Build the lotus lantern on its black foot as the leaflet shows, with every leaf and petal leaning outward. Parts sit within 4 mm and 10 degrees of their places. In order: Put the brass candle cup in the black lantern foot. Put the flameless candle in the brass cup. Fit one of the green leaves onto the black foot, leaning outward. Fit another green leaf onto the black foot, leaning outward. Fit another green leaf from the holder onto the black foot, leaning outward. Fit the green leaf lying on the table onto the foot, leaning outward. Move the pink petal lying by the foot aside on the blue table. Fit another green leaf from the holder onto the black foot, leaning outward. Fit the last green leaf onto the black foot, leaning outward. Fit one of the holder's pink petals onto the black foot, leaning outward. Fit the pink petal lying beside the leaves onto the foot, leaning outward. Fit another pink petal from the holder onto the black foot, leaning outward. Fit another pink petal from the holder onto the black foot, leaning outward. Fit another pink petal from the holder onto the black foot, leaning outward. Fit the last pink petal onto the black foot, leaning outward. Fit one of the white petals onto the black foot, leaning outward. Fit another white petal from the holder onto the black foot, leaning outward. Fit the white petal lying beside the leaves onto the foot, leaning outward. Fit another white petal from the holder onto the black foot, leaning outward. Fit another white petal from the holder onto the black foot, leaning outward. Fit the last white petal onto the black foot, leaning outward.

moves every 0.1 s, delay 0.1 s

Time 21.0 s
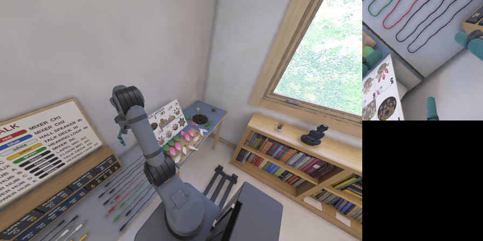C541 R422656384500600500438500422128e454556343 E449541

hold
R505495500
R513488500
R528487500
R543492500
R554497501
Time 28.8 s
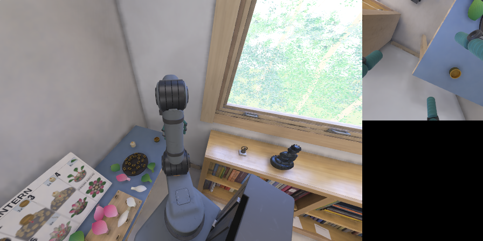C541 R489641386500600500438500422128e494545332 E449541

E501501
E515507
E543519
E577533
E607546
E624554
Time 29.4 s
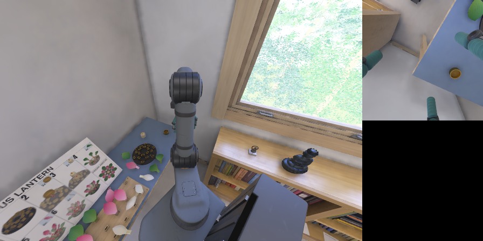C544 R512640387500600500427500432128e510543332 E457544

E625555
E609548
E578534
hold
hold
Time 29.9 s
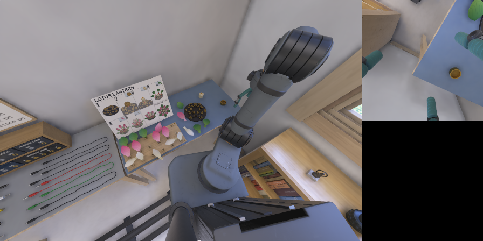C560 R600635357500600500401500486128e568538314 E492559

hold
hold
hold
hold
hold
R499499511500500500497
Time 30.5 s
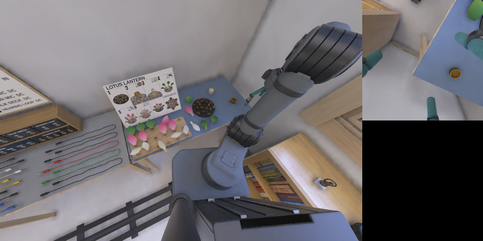C561 R608635350500600500400500492128e573538310 E496561

R498500524500499500473
R497513538
R497528548500498500460
R496538553500498500463
R496542554501498500460
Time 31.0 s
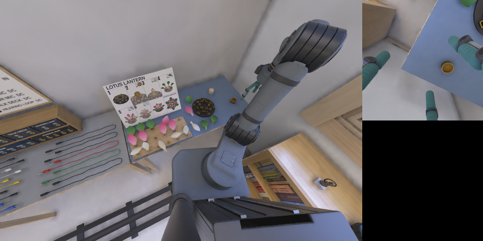C561 R607645371500600498401499490100e578544328 E496561

R496545554502499499460
R497545552502499499500
R497544546
R498540537502498500500
R498533525
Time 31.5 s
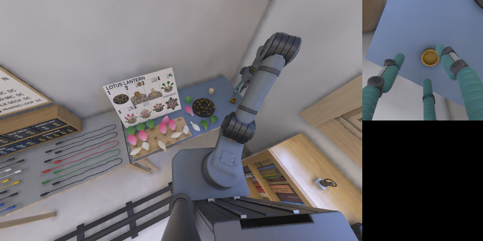C561 R605666394499600498401499488060e582559349 E496561

R500524514
R500513506
R501504501501500499500
hold
hold
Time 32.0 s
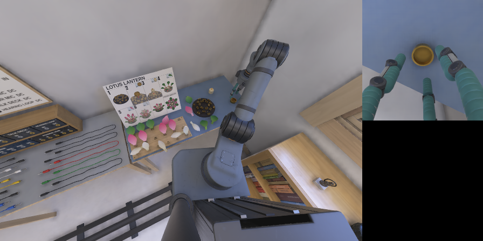C561 R605675400500600499401500487060e583568357 E496561

R500510501501500500500
R500521501
R501524501
R501519500
R500510500
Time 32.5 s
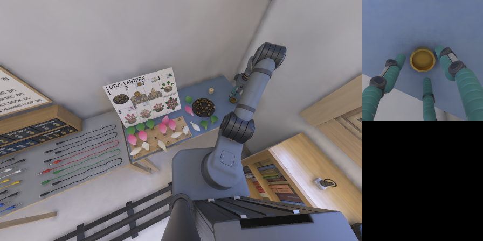C561 R605683400500600499401500487060e584571359 E496561

hold
hold
R500500500500500500472
hold
hold
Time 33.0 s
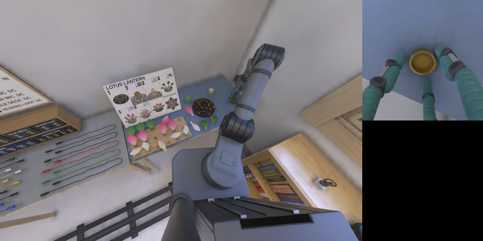C561 R605684400500600500401500487058e584573360 E496561

hold
hold
hold
hold
hold
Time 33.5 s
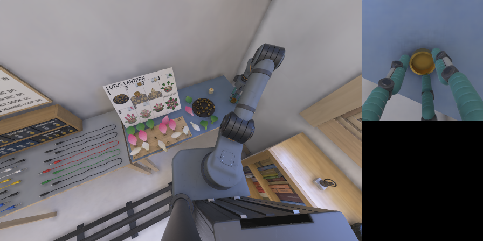C561 R605684400500600500401500487045e585573360 E496561

hold
hold
R499492500
R496483499
R483478495500497500500
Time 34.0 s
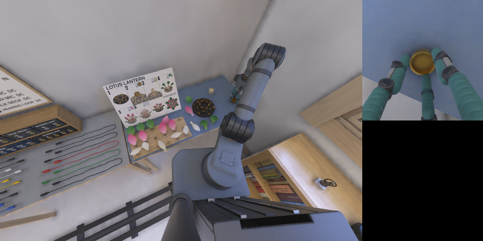C561 R604681400500600500401500487045e583570358 E496561

R468478492500493500500
R453480489500491500500
R444483486499490500500
R439486484499489500500
R438488483499489500500
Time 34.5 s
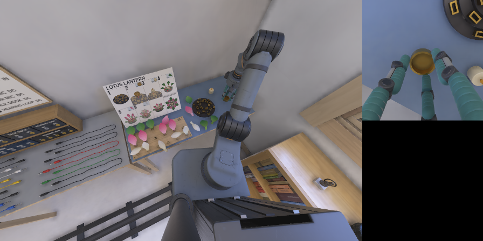C561 R582672395501600501404501473045e571559354 E496561

R437491483499490500500
R439494484498490501500
R445499486498490501500
R455505489499491501500
R472511493500494501500
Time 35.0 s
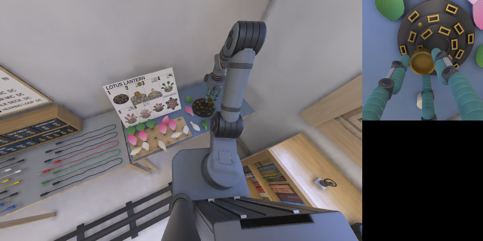C561 R548669385501600500412501453045e547550348 E496561

R487514497
R496510499
R499503500500500500500
hold
hold
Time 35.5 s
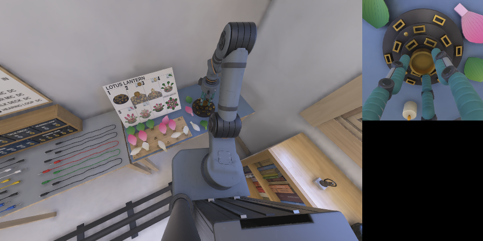C561 R545673384500600500413500451045e545551350 E496561

R501502500
R500505500
R500505500
R500504500
R500503500
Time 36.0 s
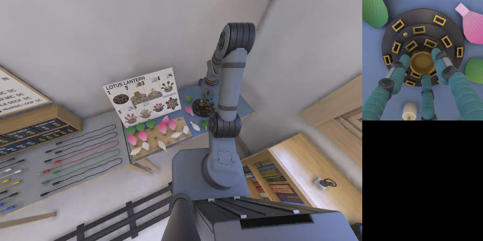C561 R545675385501600500413500451045e545553351 E496561

R500502500
R500501500
hold
hold
R500501500499500501500
R500503500499500501513
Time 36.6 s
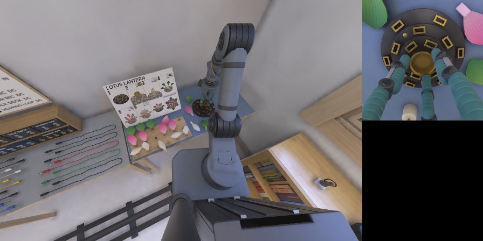C561 R545676385501600500413500451045e545553352 E496561

hold
hold
R500500500
hold
hold
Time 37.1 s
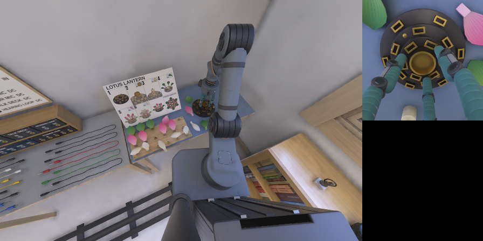C561 R545677385500600499413499451058e545554353 E496561

hold
R501492501
R502483504
R507481515500501500500
R514484529500502500496
R520491543500503500500
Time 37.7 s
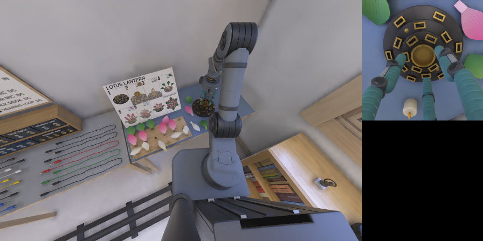C561 R546671388500600500413500452058e546552351 E496561

R524497551500504500496
R525502552500504499500
R524506550501504499500
R520509543
R516512534502502500500
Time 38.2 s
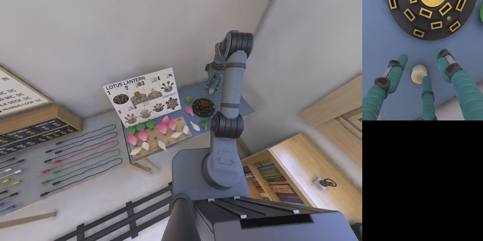C561 R558670413500600498409499458053e553566364 E496561

R510515522502502500500
R506516513
R503511506
hold
hold
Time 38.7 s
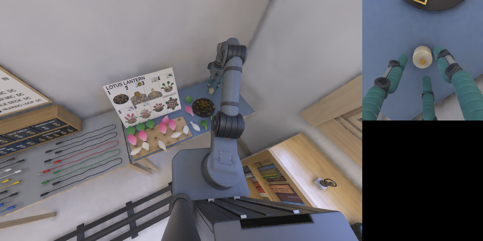C561 R563677424500600499408500460053e556579371 E496561

hold
R499507501
R499514501
R499515500500501500500
R500511500
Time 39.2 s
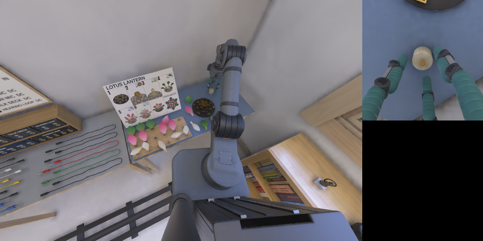C561 R563681424500600500408500460052e556581372 E496561

R500506499
hold
hold
R500500501500500500472
hold
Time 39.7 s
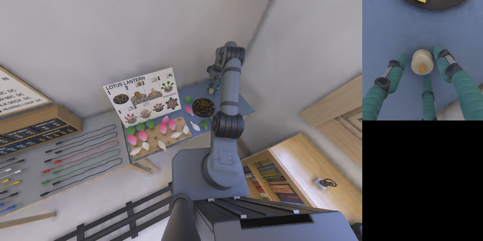C561 R563683424500600500408500461052e556581372 E496561

R500500500
hold
hold
hold
hold
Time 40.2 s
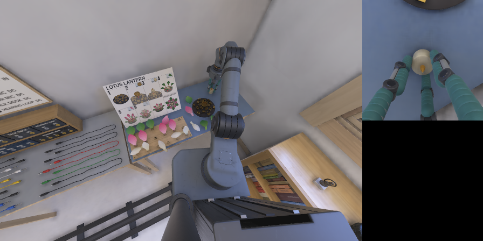C561 R563683424500600500408500461036e556581372 E496561

hold
hold
hold
R500492499
R499483497
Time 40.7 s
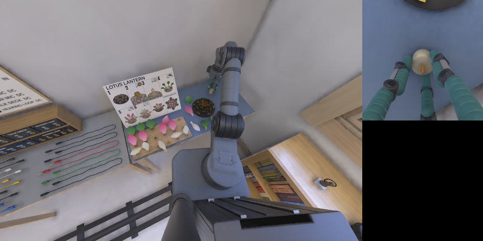C561 R563683424500600500408500461036e556581372 E496561

R494477488500499499500
R489475476500497499500
R482475464499496500500
R478477454499497500500
R475480448499497500500
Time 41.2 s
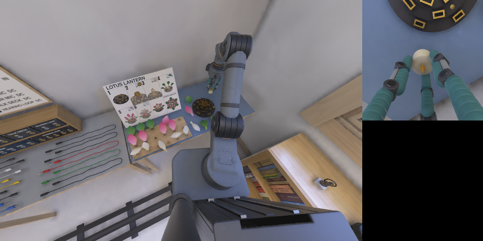C561 R556669409501600501410502457036e551561360 E496561

R474484445498496500500
R476491449498496500500
R480499457498496500500
R487508473
R494514488
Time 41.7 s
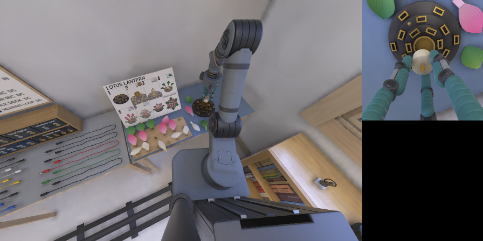C561 R546665386501600501413502451036e546548346 E496561

R498511496
R500504499
hold
hold
R500504501500500501500
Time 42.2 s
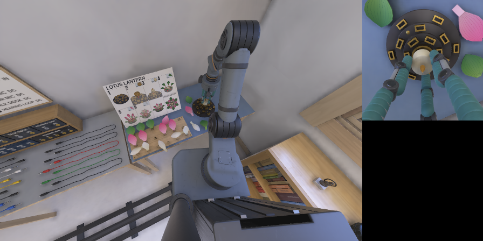C561 R545668385501600500413501451036e545549347 E496561

R499507501
R499506501
R499504500
R500504500
R500504500
